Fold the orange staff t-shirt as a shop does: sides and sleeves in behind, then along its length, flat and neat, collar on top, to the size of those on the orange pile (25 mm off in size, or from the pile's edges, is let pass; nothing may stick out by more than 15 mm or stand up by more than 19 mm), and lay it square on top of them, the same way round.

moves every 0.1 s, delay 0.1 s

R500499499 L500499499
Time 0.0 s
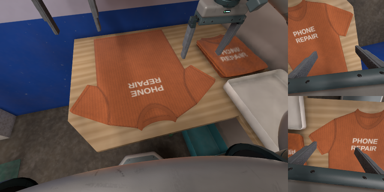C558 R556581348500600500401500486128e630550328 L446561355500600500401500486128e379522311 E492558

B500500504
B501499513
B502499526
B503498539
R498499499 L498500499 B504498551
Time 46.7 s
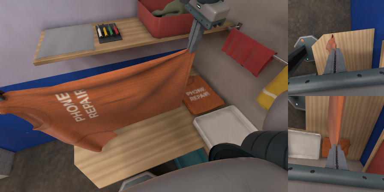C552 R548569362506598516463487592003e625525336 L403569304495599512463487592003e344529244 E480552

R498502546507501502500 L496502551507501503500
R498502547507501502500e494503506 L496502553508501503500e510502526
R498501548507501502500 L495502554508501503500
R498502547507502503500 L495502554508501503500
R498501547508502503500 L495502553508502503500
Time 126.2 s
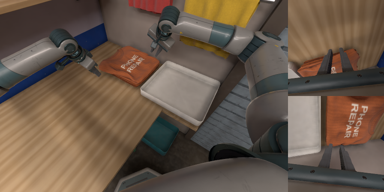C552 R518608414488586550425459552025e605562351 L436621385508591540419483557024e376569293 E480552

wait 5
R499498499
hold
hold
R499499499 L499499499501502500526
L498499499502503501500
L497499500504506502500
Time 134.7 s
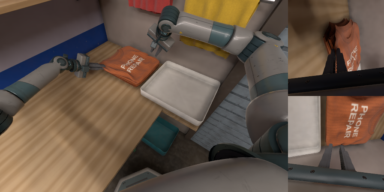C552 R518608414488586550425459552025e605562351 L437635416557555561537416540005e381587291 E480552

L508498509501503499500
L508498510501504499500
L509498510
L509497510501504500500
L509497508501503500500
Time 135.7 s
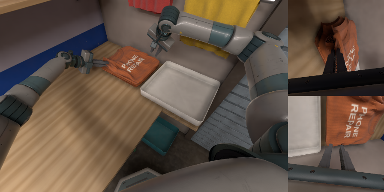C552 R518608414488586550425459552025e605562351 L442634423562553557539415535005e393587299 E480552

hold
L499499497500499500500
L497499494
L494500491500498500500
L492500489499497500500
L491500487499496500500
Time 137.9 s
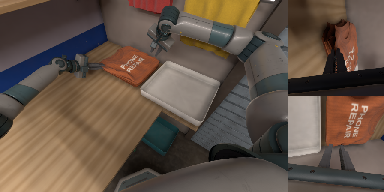C552 R518608414488586550425459552025e605562351 L436633416558550564533413537005e380589289 E480552

L504495503506499495500
L506496507506498495500
L509498510506498495500
L511499513505498496500
L512498515504498496500
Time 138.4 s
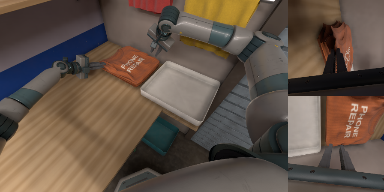C552 R518608414488586550425459552025e605562351 L438632418560541568527409531005e382594288 E480552

L513498515
L512499515
L512500514
L510499513
L509500510501500500500
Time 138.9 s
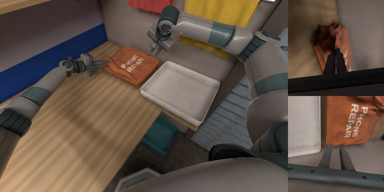C552 R518608414488586550425459552025e605562351 L443632425561538570524407529005e389596292 E480552

L506499507
L504499504
hold
hold
hold
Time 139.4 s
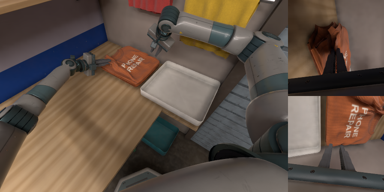C552 R518608414488586550425459552025e605562351 L445632427560538570524407529005e394596295 E480552

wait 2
R497499498501498498520 L501497498499500501500
R494499498501496497500 L501495498498500502500
R490499498502493494500 L502492497496500504500
R486499497503491492500 L503490497494500505500
R482499497504489489500 L505487497493500506500
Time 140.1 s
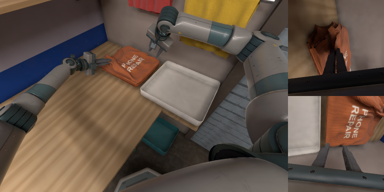C552 R516608414489586550422461549045e603562351 L445632427560540570526408530005e393595296 E480552

R478499496505486487500 L505487497492500507500e497466514
R474499496506483485500 L505486496491500508500e499465516
R472500495506481484500 L504485496490500508500e501463515
R470499495507480483500 L504485496490500509500
R470500495507480483500 L504485496490500509500
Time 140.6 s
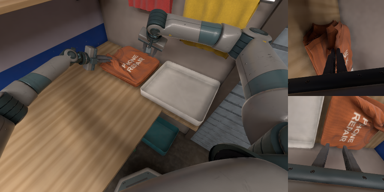C552 R507608413493584554408474529045e593560356 L447627427555553564534415541005e391580301 E480552

R470499495507480482500 L505485496491501509500
R470499495507480482500 L505485496491500509500
R469500495507480482500 L505485496491500509500
R469500495507480482500 L505486496490500508500
R469499495507480482500 L505486496490500508500
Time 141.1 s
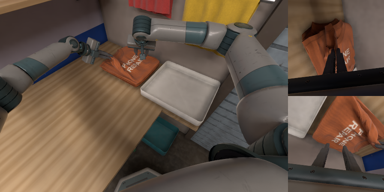C552 R497608412497580560400493504045e583557359 L449622426549565558543424549005e393570305 E480552

R470500495507480482500 L504487497491500507500
R470500495507480482500 L504489497493500507500
R470500495507480482500 L502491497495500505500
R469500495507479483500
R469499495507479483500 L501496497498500502500
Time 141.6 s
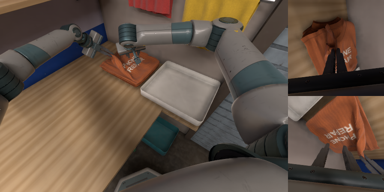C552 R486609411499575567404518478045e572554361 L451618425543575550549434557005e398562309 E480552

R469499495507479483500
R469499495507480482500
R469500495507480482500
R470500495507480482500
R472500495507481483500
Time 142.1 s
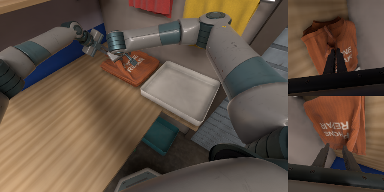C552 R474609409496569572420541457045e561551362 L451617425542577548550436558005e399561310 E480552

R474500495506482484500
R477499496505484487500
R480499496504486489500
R485499497504489491500
R488499497503492493500
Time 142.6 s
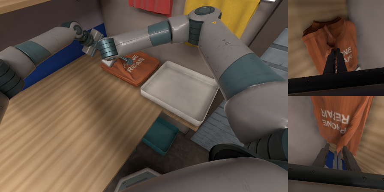C552 R464609408492564576442559444045e552547362 L451617425542577549550436558005e399561310 E480552

hold
R496499499
hold
hold
L500499499
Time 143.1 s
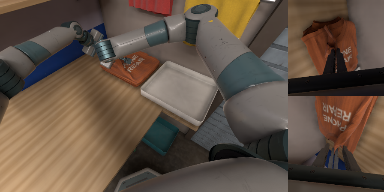C552 R461610408491563577450564442045e550546362 L451617425542577549550436558005e399561310 E480552

hold
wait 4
R499504500500500500522
R497509502
R494517505500499499500
R492522508
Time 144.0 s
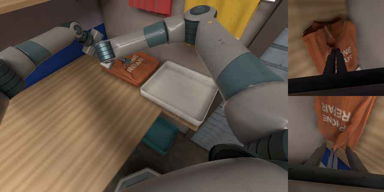C552 R461611408491563577450564442067e549547362 L451617425542577549550436558005e400561310 E480552

R492524511
R493524514
R495521518
R496520520
R498517520
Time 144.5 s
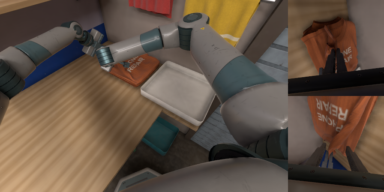C552 R458620413491563577451564442067e546552362 L451617425542577549550436558005e400561310 E480552

R500512518
R500507513
R501503507
hold
hold
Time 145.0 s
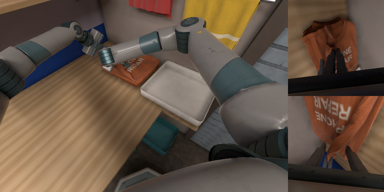C552 R458625419491563577451564441067e544555361 L451617425542577549550436558005e400561310 E480552

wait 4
R501499499
hold
hold
R501498499500500500489
R501498499500500500478
R501498500
R501498500501500500490
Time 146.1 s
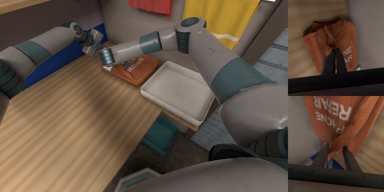C552 R458625419491563577451564441045e545555361 L451617425542577549550436558005e400561310 E480552

R501498500501500500489
R501498499500500500490
R501498499500500500490
R500499499500500500490
R500499499500500500490
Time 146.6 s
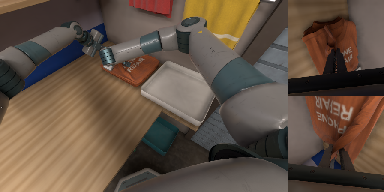C552 R458624420491563578450565442024e545555361 L451618425542577548551436558005e400561310 E480552

R500500498500500500492
R500500498499500500493
R499500497499499500500
hold
hold
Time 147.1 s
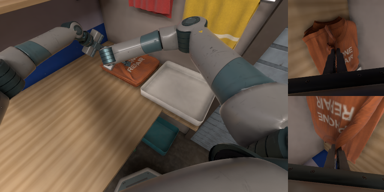C552 R459623421491562578450565443007e546555361 L451618425541577548551437558005e400561310 E480552

hold
hold
R499500497
R499500498 L502496499501499499525
hold
R500499499500500500495
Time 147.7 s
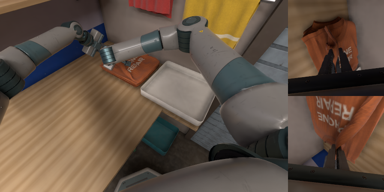C552 R459624420491563577450564442006e546554361 L451617425542577548551436558030e400561310 E480552

hold
L499498498500500500512
L498493497
L495487494
L491479491
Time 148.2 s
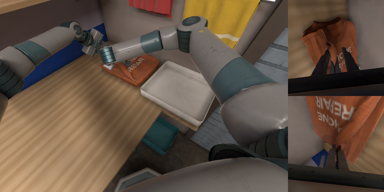C552 R459623421491563577450564442004e546554361 L451617425542577549550436558042e399560310 E480552

L487474488e485484494
L482473485
L479478482500500499500
L475489480501498498500
L471502478502497497500
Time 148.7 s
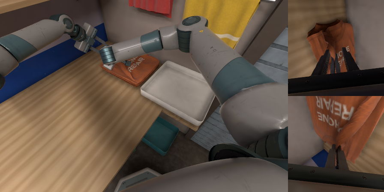C552 R459623421491563577450564442004e546554361 L445608421542576549550436558042e392555306 E480552

L468516478503495497500
L467526478504495496500
L469534480504494496500
L473538483504494496500e476528476
L479542489503495497500e487528484
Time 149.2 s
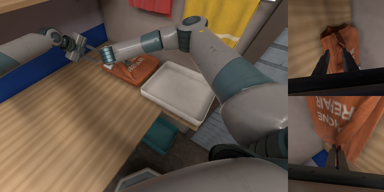C552 R459623421491563577450564442004e546554362 L433616413541572555543431558042e378560296 E480552

L485546494e497529491
L490548498e505531497
L493548500501499500500e509532500
L499537504e513526504
L504524508e517518510
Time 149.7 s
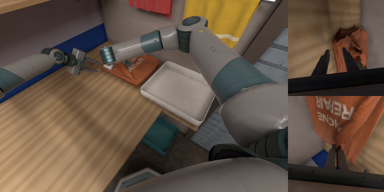C552 R459623421491563577450564442004e546554361 L428634412541570558540429558042e375570292 E480552

L512511516
L517505522
L518501524
L517499521
L512498514
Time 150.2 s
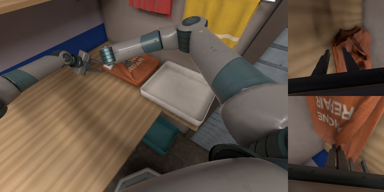C552 R459623421491563577450564442004e546554361 L432639419541570558540429558042e383575297 E480552

hold
hold
hold
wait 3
L501498499
hold
